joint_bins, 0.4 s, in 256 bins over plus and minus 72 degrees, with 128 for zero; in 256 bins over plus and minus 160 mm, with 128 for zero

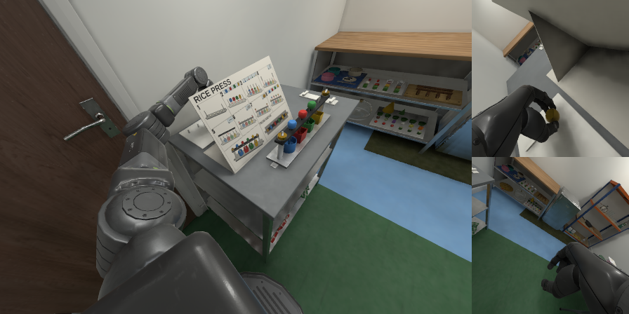R joints 106 65 -47 100 -100 107 -151, 470 -372 321, 0 -1 -100, 100 0 0, 12, tips 14 28 125, 15 66 126, 6 43 74, -10 41 66, -22 39 60. L joints 64 76 -40 55 95 -67 -36, 507 654 55, 0 0 -100, -99 13 0, 19, tips 15 -31 123, 24 -65 125, 6 -64 125, -9 -41 57, -21 -40 52. Torso joints 186. Base. Head 50 41. Camera 125 66 469, 38 58 -72, 76 -64 -12

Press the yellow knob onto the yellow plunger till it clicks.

128 128 128 128 128 128 128 31 128 128 128 128 128 128 128 128 128 128 128 128 128 128 128 130 128 128 128 127 126 128 12 127 133 130 128 126 129 128 125 129 128 126 127 128 127 127 128 128 128 128 128 128
